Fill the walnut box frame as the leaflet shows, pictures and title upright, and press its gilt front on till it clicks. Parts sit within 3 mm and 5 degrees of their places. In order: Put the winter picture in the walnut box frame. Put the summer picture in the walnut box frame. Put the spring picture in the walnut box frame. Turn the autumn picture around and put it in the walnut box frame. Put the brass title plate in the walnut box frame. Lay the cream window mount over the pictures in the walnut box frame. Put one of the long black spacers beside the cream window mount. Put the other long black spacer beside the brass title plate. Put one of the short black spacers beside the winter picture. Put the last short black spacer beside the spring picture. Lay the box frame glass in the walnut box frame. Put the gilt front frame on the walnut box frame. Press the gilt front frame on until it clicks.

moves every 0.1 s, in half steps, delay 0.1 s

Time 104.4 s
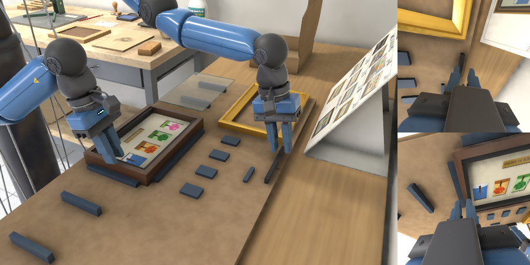C533 R454610391527596493547494588014e371592414 L549615405519597485586476455022e476547463

hold
hold
L496502501
L494506501
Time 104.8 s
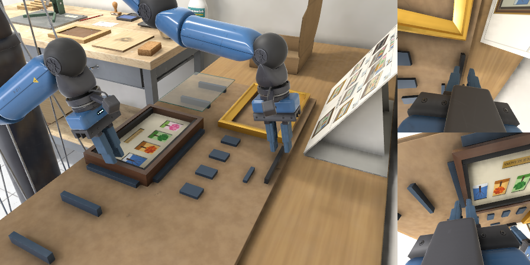C533 R454610391527596493547494588014e371591414 L549616405519597485586476455022e476547463

L494518501
L496526501498500498500
L498524500
L498518502500500500500
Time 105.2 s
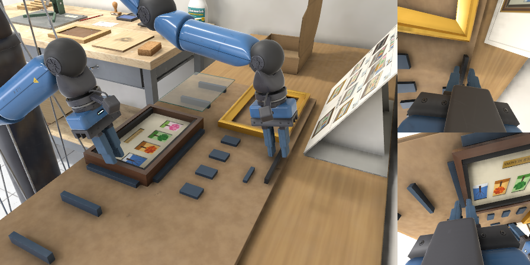C533 R454610391527596493547494588014e371591415 L548620405520597484586475455022e475549464

L500508500
hold
hold
L500502500500500500484
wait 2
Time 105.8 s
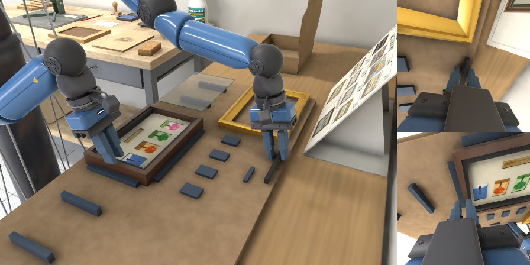C533 R454610391527596493547494588014e371591415 L548621405520597484586475455022e475548464

hold
L500500500
hold
hold
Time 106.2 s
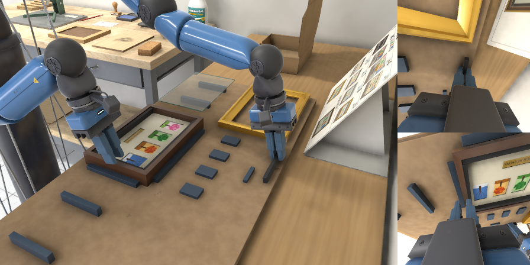C533 R454610391527596493547494588014e371591415 L548622405520597484586475455008e475548464

hold
R500496500 L500494500
R500484500e500482500 L500482500e500484500
R500466500e500466500 L500468500e500466500
R500454500e502458500 L500454500e498462502
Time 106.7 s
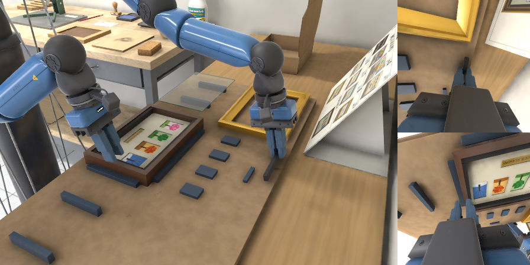C533 R455608391527596493547494588014e371590414 L548619405520597484586475455008e475547464

R498450500e506460499 L498450502e497468503
R498454500e502460500 L498454500e498466502
R500460500e500460500 L498462500e500462500
R500464500e500460500 L500462500e500460500
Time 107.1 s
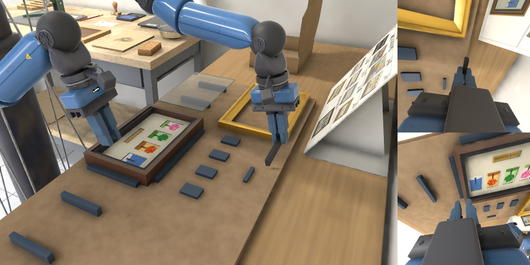C533 R454597391527596493547494588014e372581414 L548609405520597484586475455008e475539464

R500464500e500460500 L500462500e500460500
R500468500e496460501 L500468500e502456500
Re494472501 L500484500e503466497
Le502484500
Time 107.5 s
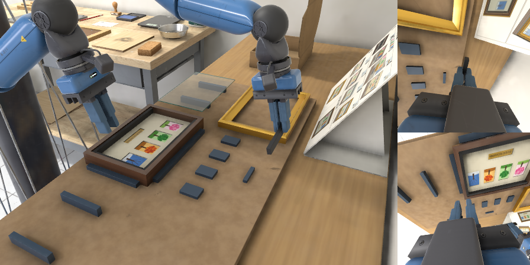C533 R455590391527596493547494588014e371573414 L548601405520597484586475455008e475530464

hold
R500498500
L500498500
hold
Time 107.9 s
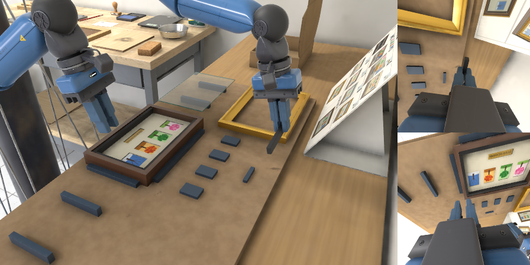C533 R454590391527596493547494588014e371571415 L548602405520597484586475455008e475528463

R500500500500508500500 L493500504500504500500
R498502500500520498500 L485500507502510498500
R498508498499540496500 L467504519503524497500
R496512499499560494500 L445508530505540497500
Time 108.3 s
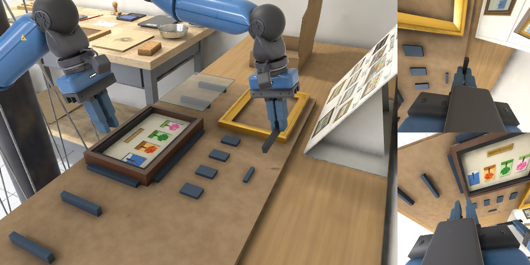C533 R454591390527596490556493582014e370571415 L546601406520597484583475450008e473532465

R494514499501572494500 L429512540507552496500
R494516499500580492500 L415512549510562498500
R491518498502588491500 L405514554512570497500
R491518498504588491500 L403514554514572499500
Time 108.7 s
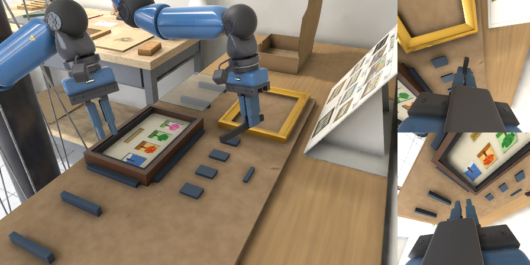C533 R453595390522595476591489539014e368571416 L529604416515597482554477419008e460550475

R492518500506588490500 L404516556516570500500
R492518500506588490500 L404516556516570500500
R492518502508588490500 L402516556517572502500
R491518504510588490500 L402516558517572504500
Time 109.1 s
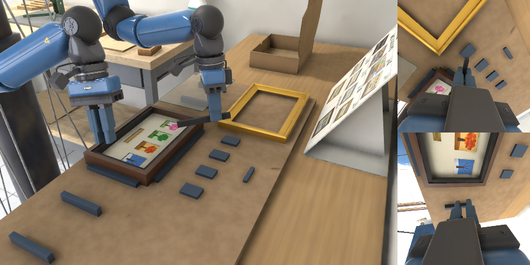C533 R451599390510595469595482473014e371571416 L508607428508599487504487401008e445562486

R491518504510588490500 L408514555518566506500
R493520506512588487500 L420512548518556506500
R493520506513588487500 L442510535513542505500
R493520506516588488500 L467510519507524503500
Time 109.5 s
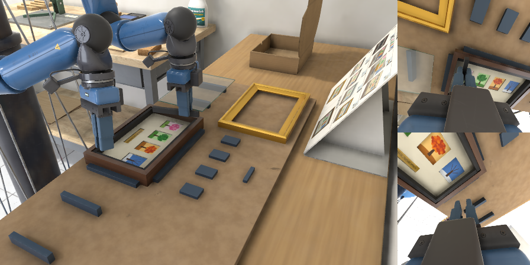C533 R449603391499597475555479419014e374571415 L490610440501600498460498408008e433568494

R495520505516586488500 L487506507502510502500
R495520507516586488500
R496518509518584488500 L500500500
R498516509518578488500
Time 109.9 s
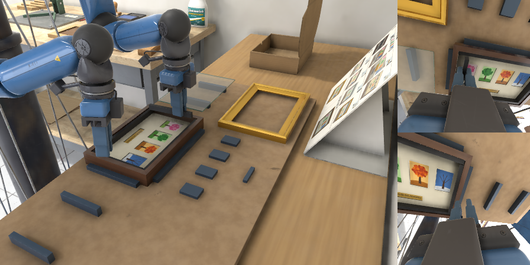C533 R448608393496599489492489401014e376571414 L487611441500600499453499412008e431569496

R497512507514562491500
R498508502509538494500
R500504500505516497500
R500500500
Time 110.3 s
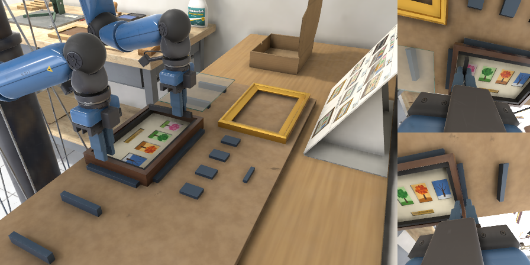C533 R448610394499600499454499411014e374571414 L487611441500600499453499411008e431569496

R500498502500500500500
hold
R498500500
hold
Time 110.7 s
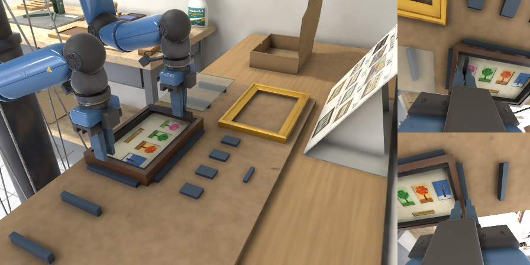C533 R448610394499600500454500411014e374571414 L487611441500600499453499411008e431569496

L502500500
L504500499502500500500
L505500497
L503502497
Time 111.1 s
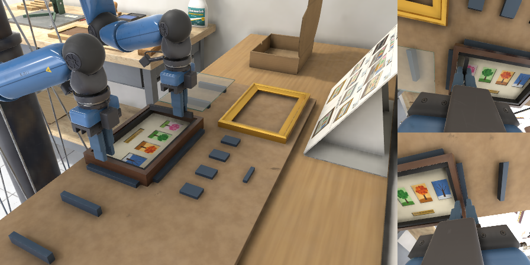C533 R448610394500600500454500411014e373571414 L488611441500600500453500411008e431568496

L502506500
L500510500
L500510500
L498508500
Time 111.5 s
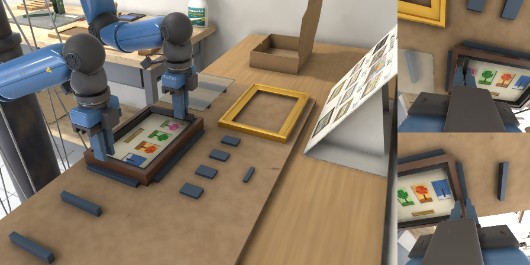C533 R448610394499600500454500411014e373571414 L488613441500600500453500411008e432568495

L495502503
L493500504
L497502503
L498506500
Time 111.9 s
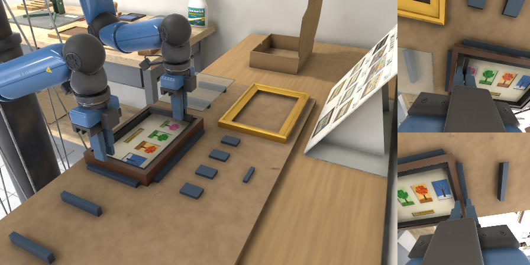C533 R448610394499600500454500411014e373571414 L487614441500600500453500411008e431569496

L500510500
L500512500500502502500
L502514500503502503500
L502516500503500505500
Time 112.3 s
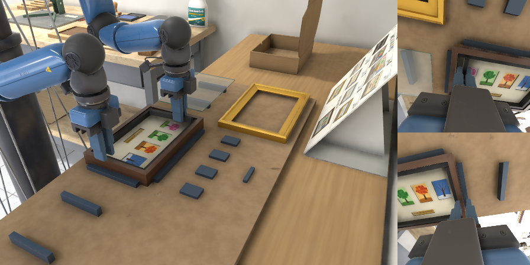C533 R448610394500600500454500411014e373571414 L487615441500600500453500412008e431569496

L504514499503500505500
L504516499503500505500
hold
hold
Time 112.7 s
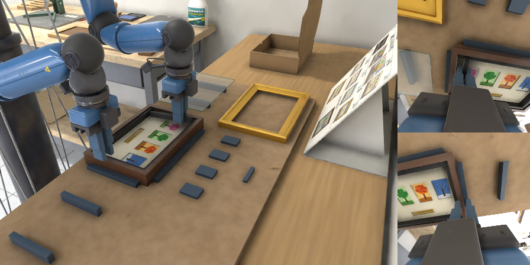C533 R448610394500600500454500411014e373571414 L487616441496600503453501412009e432568495

R504500499 L504512499
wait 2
L504510499
L504506499
L504504499
L504502499
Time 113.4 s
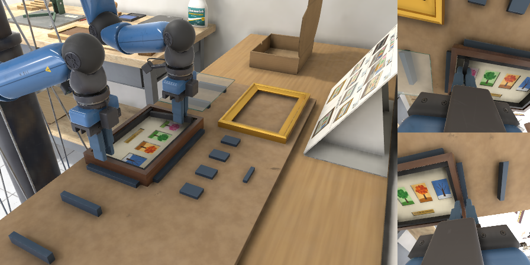C533 R448610394500600500454500411014e374571414 L487616441496600503453500412008e433568494

hold
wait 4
L500502500
L498500500
L495500503
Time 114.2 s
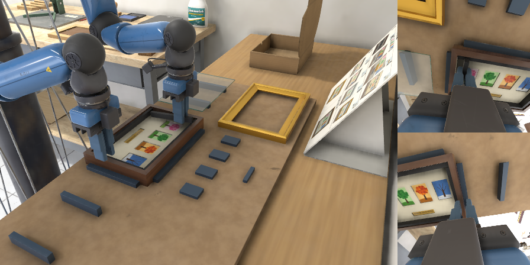C533 R448610394500600500454500411014e374571414 L488616441496600503453501412008e433568494

L493500504
L493500504
L493500504
L493500504
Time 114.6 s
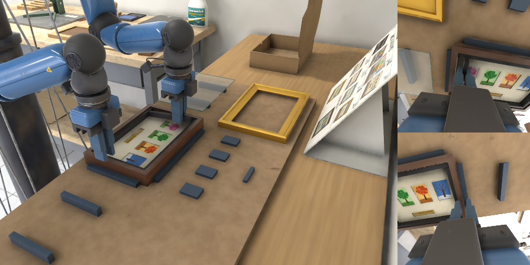C533 R448610394499600500454500411014e374571414 L486616442496600503453501412008e432568495

L493500504
L493500504
L491500504
L498500500
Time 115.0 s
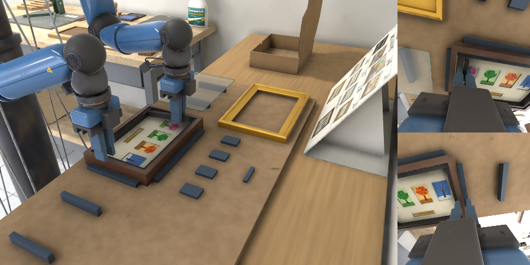C533 R448610394499600500454500411014e374571414 L486616442497600502453501412008e431569496

hold
hold
hold
hold
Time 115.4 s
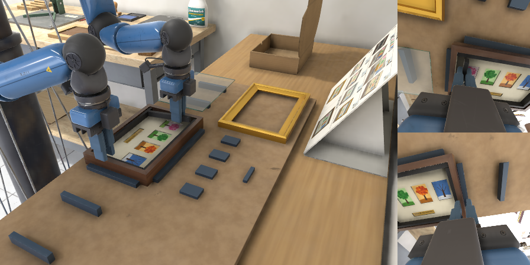C533 R448610394499600500454500411014e374571414 L486616442497600502453501412008e431568496

hold
hold
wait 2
L498502502500500502500
L498504502501500504500
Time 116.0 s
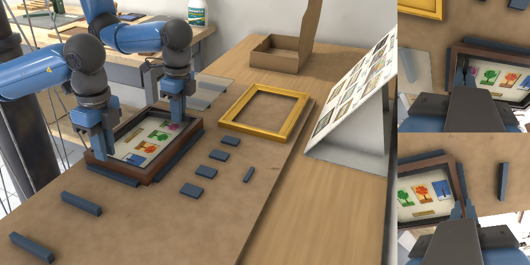C533 R448610394499600500454500411014e374571414 L486616442496600503453501412008e431568496

L498506500504500507500
L498508500506500509500
L500510500506500511500
L500510500504500509500
